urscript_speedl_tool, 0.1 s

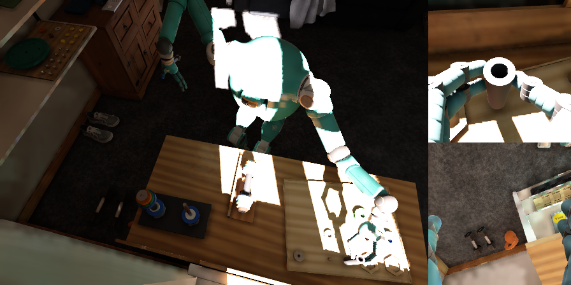R -261 991 917, -1 100 1, 82 1 -57, 126, tips 0 -75 146, 12 74 147, -12 74 147. L 515 1051 54, -36 55 -75, -91 -1 42, 24, tips 0 20 145, 12 -21 146, -12 -21 146. Base. Camera 1181, -4 88 48, 100 4 0

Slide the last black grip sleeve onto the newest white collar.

speedl(in_tool([0.000, 0.000, 0.000, 0.00, 0.00, 0.00]), a=5) # right
rq_move(0) # right
set_thumb([0.000, 0.000, 0.000]) # right
set_index([0.000, 0.000, 0.000]) # right
set_middle([0.000, 0.000, 0.000]) # right
speedl(in_tool([0.121, 0.168, -0.041, -0.07, 0.00, 0.05]), a=5) # left
rq_move(236) # left
set_thumb([0.000, 0.000, 0.000]) # left
set_index([0.000, 0.000, 0.000]) # left
set_middle([0.000, 0.000, 0.000]) # left
set_base([0.000, 0.000, 0.00])
